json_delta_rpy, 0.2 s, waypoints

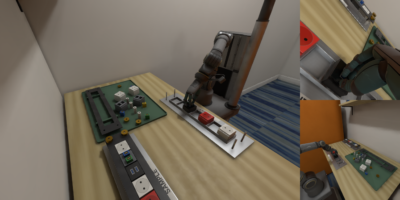R 343 163 58, -1 0 -100, 100 0 -1, 5, tips 11 29 104, 17 43 102, 4 49 103. Base. Camera 791 554 453, -40 -73 -55, -87 50 -3

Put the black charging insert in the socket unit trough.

{"arm": {"position": {"x": 12.1, "y": -5.3, "z": 22.9}, "rotation": {"roll": -0.2, "pitch": -0.6, "yaw": 0.4}, "grip": 0.00, "thumb": {"thumb_x": 2.6, "thumb_y": 4.4, "thumb_z": -1.5}, "index": {"index_x": 0.0, "index_y": 7.0, "index_z": 2.0}, "middle": {"middle_x": 0.0, "middle_y": 4.6, "middle_z": 1.6}}, "base": {"forward": 0.2, "left": -0.1, "turn_left": 0.0}}
